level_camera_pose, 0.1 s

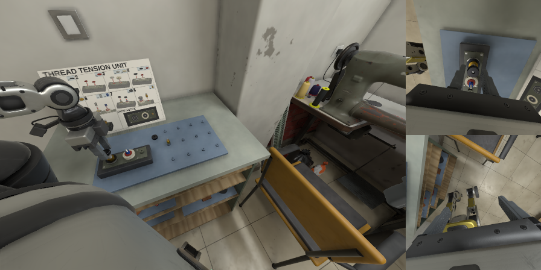R 287 165 33, 0 100 0, 87 0 -50, 110. L -326 356 281, 0 100 0, -25 0 97, 35. Base. Head 30 45. Camera 460, 0 71 71, 100 0 0
R572541258500600500587500450110 L419589320500600500475500597035 B500500500 E500500

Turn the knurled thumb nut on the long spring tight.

L419589320500600500455500589019
